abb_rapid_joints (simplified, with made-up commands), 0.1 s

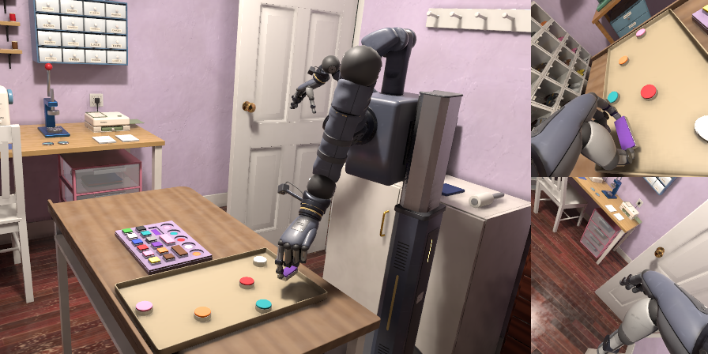R joints 84 44 -55 111 -117 102 -124, 540 -184 313, 0 0 -100, 100 0 0, 96, tips 15 -12 123, 21 106 124, 4 106 125, -13 107 122, -28 104 102. L joints 36 141 -126 136 -4 -41 161, -32 563 55, -1 0 -100, 15 -99 0, 34, tips 15 -13 124, 15 -81 125, 6 -43 67, -10 -40 59, -21 -39 54. Torso joints 664. Camera -649 1389 616, 63 -72 -30, -73 -67 8
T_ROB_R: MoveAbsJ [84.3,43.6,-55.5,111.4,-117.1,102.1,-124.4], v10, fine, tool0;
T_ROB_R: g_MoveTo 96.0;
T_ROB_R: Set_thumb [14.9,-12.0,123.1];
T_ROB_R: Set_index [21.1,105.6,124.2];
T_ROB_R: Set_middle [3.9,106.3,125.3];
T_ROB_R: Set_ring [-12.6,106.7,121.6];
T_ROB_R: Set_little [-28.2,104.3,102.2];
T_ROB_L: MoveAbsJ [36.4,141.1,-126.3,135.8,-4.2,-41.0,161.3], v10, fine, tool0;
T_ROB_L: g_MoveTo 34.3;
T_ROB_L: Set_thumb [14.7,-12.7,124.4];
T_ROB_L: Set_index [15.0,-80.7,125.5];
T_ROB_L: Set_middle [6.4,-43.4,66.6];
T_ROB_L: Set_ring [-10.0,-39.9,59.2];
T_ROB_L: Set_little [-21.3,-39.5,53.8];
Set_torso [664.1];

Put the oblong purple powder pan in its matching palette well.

T_ROB_R: MoveAbsJ [84.4,43.7,-55.4,111.4,-117.0,102.1,-124.4], v10, fine, tool0;
T_ROB_L: MoveAbsJ [33.9,140.4,-120.4,136.3,-6.9,-38.8,157.9], v300, fine, tool0;
T_ROB_L: g_MoveTo 19.5;
T_ROB_L: Set_thumb [15.1,-25.0,123.3];
T_ROB_L: Set_index [16.0,-68.5,124.5];
T_ROB_L: Set_middle [6.4,-43.8,64.1];
T_ROB_L: Set_ring [-10.0,-41.0,57.1];
T_ROB_L: Set_little [-21.3,-40.6,52.1];
